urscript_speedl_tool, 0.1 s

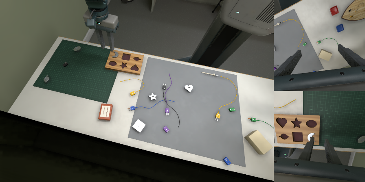R -130 509 476, 0 100 0, -95 0 30, 36. L 539 388 143, 0 100 0, 88 0 -48, 128. Base. Camera 1359, 2 91 42, 100 -3 0

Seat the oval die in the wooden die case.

speedl(in_tool([0.084, 0.258, 0.002, 0.02, -0.01, 1.23]), a=5) # right
rq_move(183) # right
speedl(in_tool([-0.001, -0.004, -0.001, 0.00, 0.00, 0.00]), a=5) # left
rq_move(0) # left
set_base([0.000, 0.000, 0.00])
